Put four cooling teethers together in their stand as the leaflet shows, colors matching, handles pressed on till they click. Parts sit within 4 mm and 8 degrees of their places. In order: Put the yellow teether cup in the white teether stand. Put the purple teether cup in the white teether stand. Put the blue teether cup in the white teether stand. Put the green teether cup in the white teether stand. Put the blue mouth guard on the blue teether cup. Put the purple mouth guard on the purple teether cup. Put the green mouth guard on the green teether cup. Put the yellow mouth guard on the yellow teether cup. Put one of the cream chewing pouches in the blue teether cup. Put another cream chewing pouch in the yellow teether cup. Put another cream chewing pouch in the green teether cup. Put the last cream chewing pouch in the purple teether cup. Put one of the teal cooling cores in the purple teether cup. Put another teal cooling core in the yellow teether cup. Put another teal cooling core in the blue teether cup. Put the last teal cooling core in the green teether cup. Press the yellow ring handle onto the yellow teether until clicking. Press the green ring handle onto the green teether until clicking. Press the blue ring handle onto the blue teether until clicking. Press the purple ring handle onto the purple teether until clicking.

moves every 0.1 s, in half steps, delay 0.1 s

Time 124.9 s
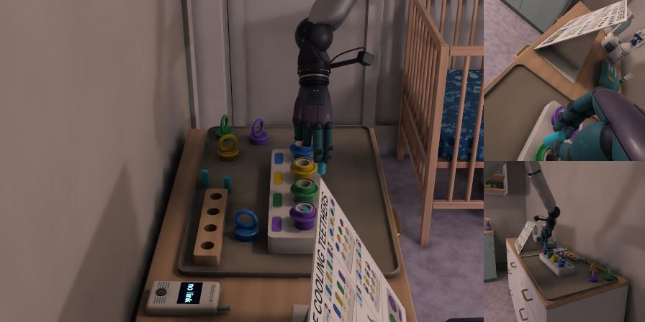C530 R539675557500600500493500400007t516535624i524559625m506557625r490541557l478542552e587553601

R470504609500544500500r499501499e513502550
R475514593500538500500r499501499e508510545
R484522569500530500500e502516536
R489524543500522500500e497518525
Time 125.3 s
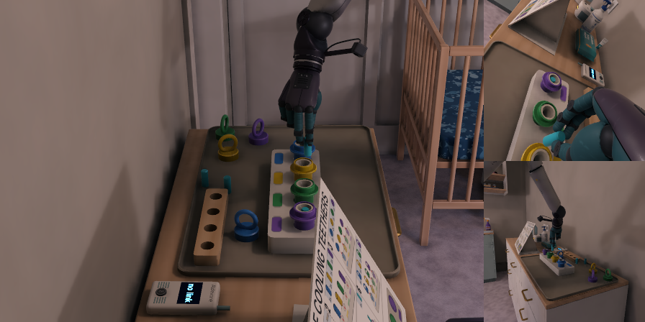C530 R533676577500600500464500407008t516535624i524558625m506557625r490542556l478542551e590552610

R496518521
hold
hold
hold
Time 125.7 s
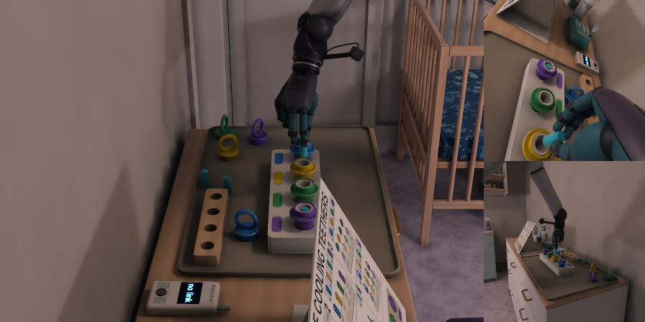C530 R532679581500600500457500409008t516535624i524558625m506557625r490543556l478542551e590555613

hold
hold
hold
R502498498
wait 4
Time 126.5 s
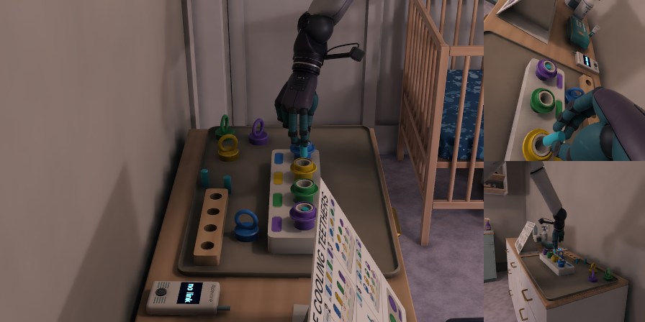C530 R532679581500600500458500409008t516535624i524558625m506557625r490543556l478542551e590555613

R500508502
R501516504
R501526504
R502528502
R502530502
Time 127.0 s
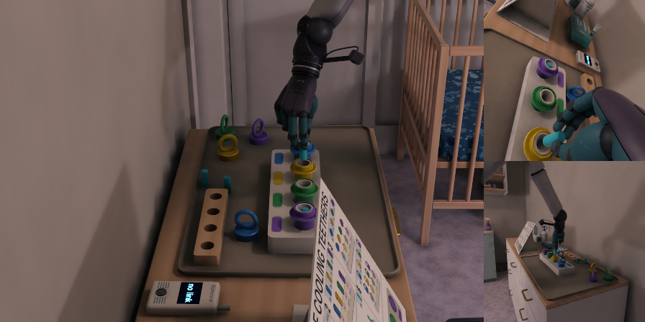C530 R532681581500600500458500409008t516535624i524558625m506557625r490543556l478542551e589557614

R502532502
R502532502
R502530500
R502520500
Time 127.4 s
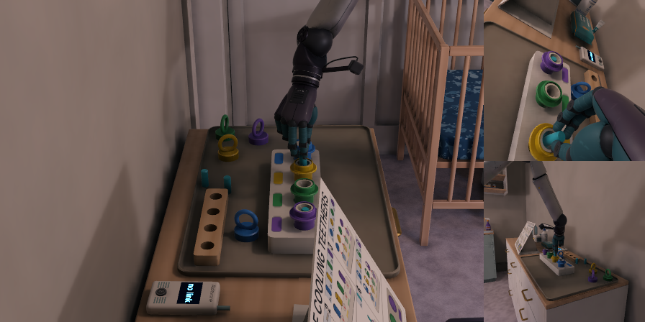C530 R532687581501600500458500409008t516535624i524558625m506557625r490543556l478542551e587561616

hold
hold
hold
Rt500507498i499497499m500497499
R502496500t500502500i500499500m500499500
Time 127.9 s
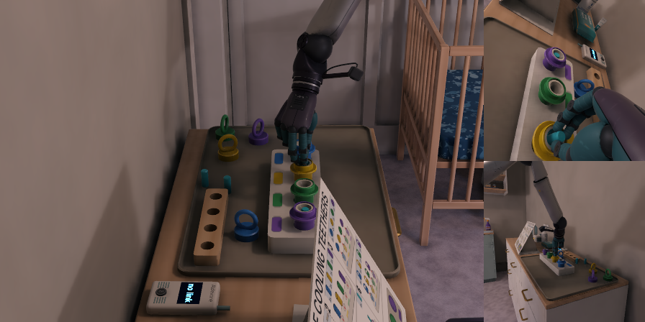C530 R532690581500600500458500409008t516535624i524558625m506557625r490543556l478542551e586563617

Rt500499500i500501500m500501500
R500494500500502500500t500497500i500503500m500503500
R496486501500506500500t500495500i500505500m500505500
R489476504500512500500t500489499i500512500m500513499r500500503l500498504
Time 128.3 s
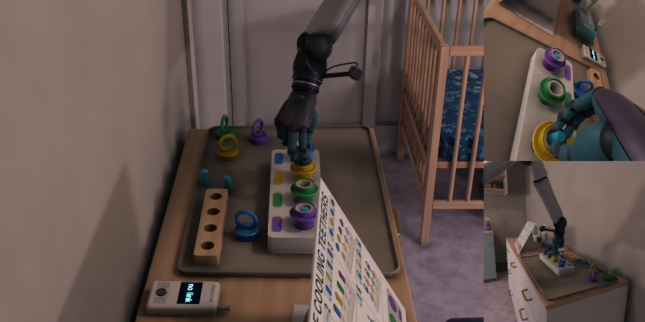C530 R532689581500600500457500410011t516533625i524560625m506559626r490543556l478542551e586563617

R469470509500520500500t500492499i500508500m500510499r500499504l500499503
R446470514500528502500t500495500m500506500r500498507l501498506
R420478517500536502500i499500500r500499504l501500503e488502472
R405488523500542502500r500500504l500500503e478514464
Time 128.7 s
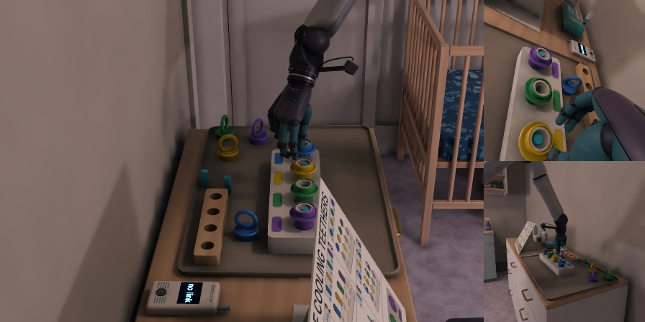C530 R527685582500600500448500415030t515524624i524569625m506570625r490541560l478540555e587560615

R396498522500546500500r500500502l500500502
R392504523500548500500r500500502
R392510523500548502500r500500502
R393514525500546502500l501500501
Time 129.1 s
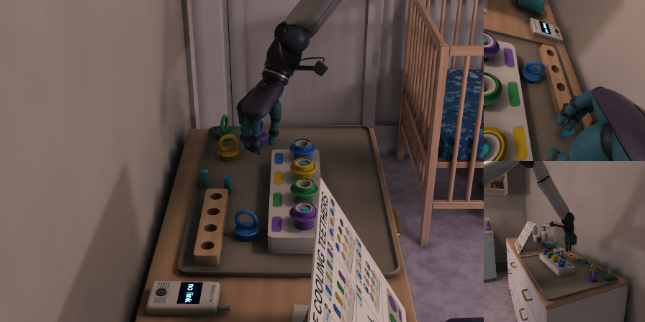C530 R511684586501600500430500429031t515524625i523569625m506570626r490541564l478540558e582564608

R395520525500546502500r500499501
R399526524500546502500r500499501l501499501
R409530522500544502500
R420532517500538502500
